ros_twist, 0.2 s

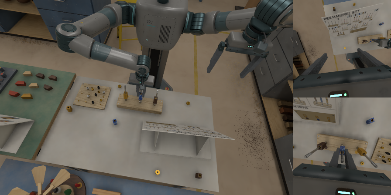R 492 -41 959, 0 0 -100, 1 -100 0, 21. L 524 308 1287, 0 0 -100, 0 -100 0, 128. Base. Camera 996 14 1756, -52 -2 -85, -15 99 7

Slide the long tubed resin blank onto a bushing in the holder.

right_twist: {linear: {x: 0.000, y: -0.005, z: -0.039}, angular: {x: 0.00, y: 0.00, z: 0.00}}
right_gripper: {position: 0.000}
left_twist: {linear: {x: 0.000, y: 0.000, z: 0.000}, angular: {x: 0.00, y: 0.00, z: 0.00}}
left_gripper: {position: 0.128}
cmd_vel: {linear: {x: 0.000, y: 0.000}, angular: {z: 0.00}}
